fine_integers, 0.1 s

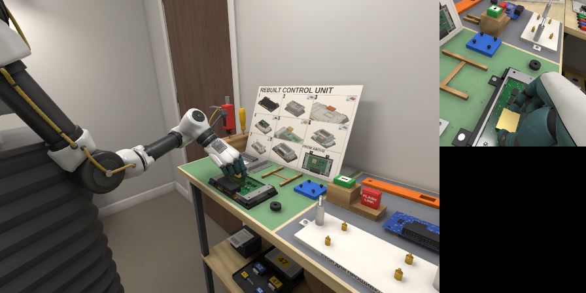R 472 -372 41, 35 -14 -93, -37 -93 0, 16, tips 16 25 125, 15 67 125, 6 45 62, -10 43 56, -22 42 51. Base. Camera -78 -693 356, 78 54 -32, 55 -83 -9
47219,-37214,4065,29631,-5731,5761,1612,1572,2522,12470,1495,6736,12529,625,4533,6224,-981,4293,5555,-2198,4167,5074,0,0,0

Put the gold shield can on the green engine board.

47088,-37080,3695,29635,-5732,5760,104,1671,3947,12152,1669,5500,12215,625,4454,6283,-1072,4264,5578,-2149,4132,5114,-1,2,1
